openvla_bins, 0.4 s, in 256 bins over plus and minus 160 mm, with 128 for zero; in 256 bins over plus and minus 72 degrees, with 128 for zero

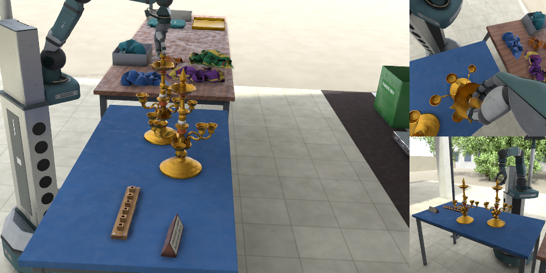R -186 -364 2003, 18 97 -17, -32 22 92, 27, tips 16 28 124, 21 68 126, 4 71 125. Base. Camera 931, 4 -91 -42

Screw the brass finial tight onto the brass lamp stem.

128 128 129 124 206 165 31 129 131 127 128 126 127 128 126 127 128 128 128
